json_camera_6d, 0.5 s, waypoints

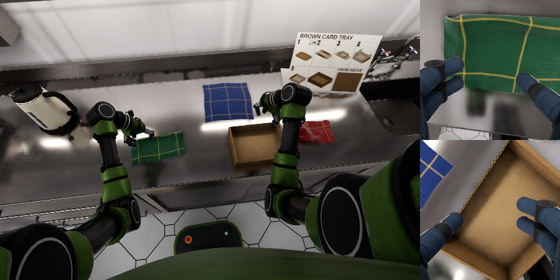R 250 -100 851, 10 39 92, 75 58 -33, 57, tips 0 -38 145, 12 36 147, -12 36 146. L -309 2 862, -1 45 89, 98 -19 11, 56, tips 0 37 145, 12 -35 146, -12 -36 147. Base. Camera 847, 0 -48 -88
{"right": {"position": [0.250, -0.100, 0.851], "rotation": [0.658, -0.716, 0.233, 0.747, 0.580, -0.326], "gripper": 0.057, "thumb": [0.000, -0.038, 0.145], "index": [0.012, 0.036, 0.147], "middle": [-0.012, 0.036, 0.146]}, "left": {"position": [-0.309, 0.002, 0.862], "rotation": [-0.218, -0.871, 0.440, 0.976, -0.188, 0.111], "gripper": 0.056, "thumb": [0.000, 0.037, 0.145], "index": [0.012, -0.035, 0.146], "middle": [-0.012, -0.036, 0.147]}, "base": [0.000, 0.000, 0.000]}

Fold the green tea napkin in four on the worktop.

{"right": {"position": [0.030, -0.085, 0.873], "rotation": [0.066, -0.886, 0.459, 0.998, 0.060, -0.029], "gripper": 0.057, "thumb": [0.000, -0.038, 0.145], "index": [0.012, 0.037, 0.146], "middle": [-0.012, 0.037, 0.146]}, "left": {"position": [-0.265, 0.027, 0.858], "rotation": [-0.192, -0.863, 0.467, 0.981, -0.165, 0.099], "gripper": 0.056, "thumb": [0.000, 0.037, 0.145], "index": [0.012, -0.036, 0.147], "middle": [-0.012, -0.036, 0.147]}, "base": [0.000, 0.000, 0.000]}
